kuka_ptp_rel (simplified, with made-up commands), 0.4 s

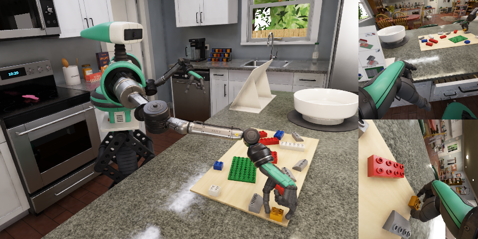R joints 53 67 -43 43 36 -55 15, 435 -801 947, -32 -38 -87, 76 -65 0, 24, tips 15 20 125, 15 74 125, 6 44 74, -10 40 66, -21 39 60. L joints 35 42 -19 119 79 -82 23, 423 95 1076, -26 -42 -87, -84 55 -1, 72, tips 15 12 123, 16 -106 124, 6 -43 75, -10 -40 67, -21 -39 59. Torso joints 312. Base. Camera 91 -1308 1468, 14 92 -36, 98 -18 -7

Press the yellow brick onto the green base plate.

R: PTP_REL {A1 0.62, A2 0.21, A3 0.22, A4 0.08, A5 0.09, A6 -0.57, A7 -0.72}
R: GRIP(18.5)
R: SET_thumb({thumb_x 0.0, thumb_y 6.2, thumb_z 0.0})
R: SET_index({index_x 0.0, index_y 1.8, index_z 0.1})
L: PTP_REL {A1 0.16, A2 -0.13, A3 -0.20, A4 -0.07, A5 -0.15, A6 -0.03, A7 0.10}
SET_base({forward 0.0, left -0.4, turn_left -0.04})
